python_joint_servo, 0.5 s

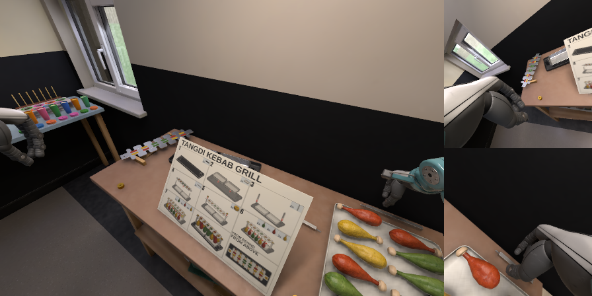R joints 13 50 15 100 31 -85 35, 455 -559 104, -3 3 -100, 77 -64 -4, 15, tips 15 26 124, 15 67 125, 6 43 74. L joints 65 60 -20 111 65 -102 29, 491 370 323, 0 0 -100, -100 0 0, 10, tips 15 -35 125, 21 -59 125, 4 -59 125. Torso joints 312. Base. Head -6 36. Camera 153 -9 563, 80 -8 -59, -10 -99 0
right.servo_j([0.222, 0.879, 0.265, 1.742, 0.536, -1.489, 0.602])
right.gripper.move(0.015)
right.move_thumb(0.015, 0.026, 0.124)
right.move_index(0.015, 0.067, 0.125)
right.move_middle(0.006, 0.043, 0.074)
left.servo_j([1.131, 1.044, -0.357, 1.939, 1.128, -1.787, 0.509])
left.gripper.move(0.010)
left.move_thumb(0.015, -0.035, 0.125)
left.move_index(0.021, -0.059, 0.125)
left.move_middle(0.004, -0.059, 0.125)
torso.move(0.312)
base.move(0.000, 0.000, 0.000)
head.move(-0.101, 0.635)

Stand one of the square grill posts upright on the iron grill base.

right.servo_j([0.260, 0.852, 0.216, 1.536, 0.503, -1.283, 0.511])
right.move_index(0.015, 0.068, 0.125)
right.move_middle(0.006, 0.044, 0.073)
left.servo_j([1.129, 1.045, -0.357, 1.939, 1.128, -1.786, 0.508])
